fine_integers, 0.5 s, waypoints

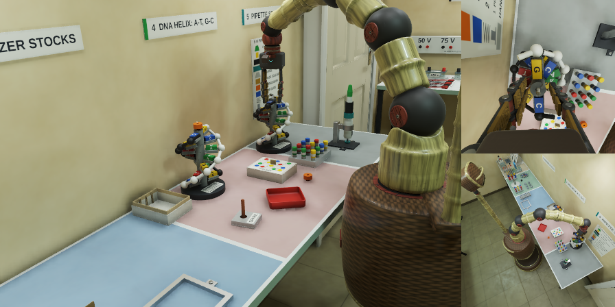R 476 -567 218, 1 1 -100, -99 14 -1, 44. Base. Camera 231 1060 603, 24 -90 -35, -97 -24 -5
47642,-56748,21777,-20529,23622,-27,4374,0,0,0

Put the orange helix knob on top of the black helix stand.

45983,-53507,27431,-21821,22430,44,4373,-1,-1,0
